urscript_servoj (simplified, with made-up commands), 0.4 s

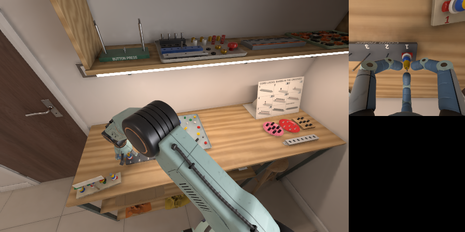R joints -42 53 80 -12 38 -12, 466 406 71, 13 1 -99, 45 89 7, 21, tips 0 -18 132, 16 9 132, -16 9 132. Torso joints 320. Base. Camera 49 197 774, 70 -11 -71, -16 -99 0
servoj([-0.7387, 0.9274, 1.3995, -0.2068, 0.6707, -0.2049])
rq_move(218)
set_thumb([0.000, -0.018, 0.132])
set_index([0.016, 0.009, 0.132])
set_middle([-0.016, 0.009, 0.132])
set_torso([0.320])
set_base([0.000, 0.000, 0.0000])

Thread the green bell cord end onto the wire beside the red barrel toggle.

servoj([-0.7119, 0.8026, 1.4153, -0.1764, 0.7722, -0.2724])
set_index([0.016, 0.009, 0.133])
